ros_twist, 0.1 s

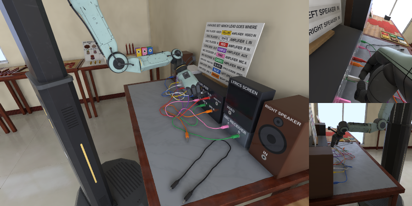R 508 -322 894, 28 -21 -94, -60 -80 0, 0, tips 21 45 128, 25 64 130, 8 52 79, -13 49 71. Base. Camera -220 -747 1310, 59 65 -49, 71 -70 -6

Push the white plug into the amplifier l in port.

twist: {linear: {x: 0.025, y: -0.006, z: 0.005}, angular: {x: 0.00, y: 0.00, z: 0.00}}
gripper: {position: 0.001}
thumb: {thumb_x: 0.000, thumb_y: 0.021, thumb_z: -0.011}
index: {index_x: 0.004, index_y: -0.020, index_z: -0.011}
middle: {middle_x: 0.000, middle_y: 0.011, middle_z: -0.009}
ring: {ring_x: 0.000, ring_y: 0.000, ring_z: 0.000}
cmd_vel: {linear: {x: 0.000, y: 0.000}, angular: {z: 0.00}}
